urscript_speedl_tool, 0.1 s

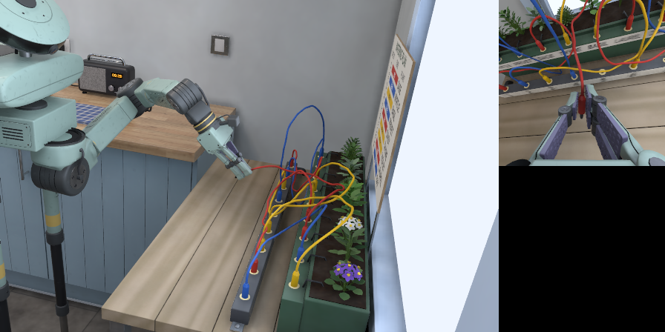R 33 503 1133, 68 73 -4, -29 21 -93, 11. Base. Camera 628, 4 40 92, 100 -10 0

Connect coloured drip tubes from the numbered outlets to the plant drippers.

speedl(in_tool([0.110, 0.094, 0.096, -0.04, 1.16, -0.45]), a=5)
rq_move(254)
set_base([0.000, 0.000, 0.00])
